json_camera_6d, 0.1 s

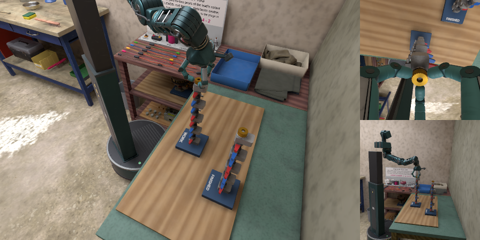R 68 -138 749, -1 68 73, -74 49 -47, 30, tips 0 -24 136, 20 12 136, -20 12 136. Base. Camera 842, 2 -68 -73
{"arm": {"position": [0.068, -0.138, 0.749], "rotation": [0.678, 0.544, -0.494, -0.735, 0.490, -0.468], "gripper": 0.030, "thumb": [0.000, -0.024, 0.136], "index": [0.020, 0.012, 0.136], "middle": [-0.020, 0.012, 0.136]}, "base": [0.000, 0.000, 0.000]}

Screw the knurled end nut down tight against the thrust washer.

{"arm": {"position": [0.067, -0.138, 0.749], "rotation": [0.671, 0.549, -0.498, -0.741, 0.486, -0.464], "gripper": 0.025, "thumb": [0.000, -0.018, 0.137], "index": [0.016, 0.010, 0.136], "middle": [-0.016, 0.010, 0.136]}, "base": [0.000, 0.000, 0.000]}
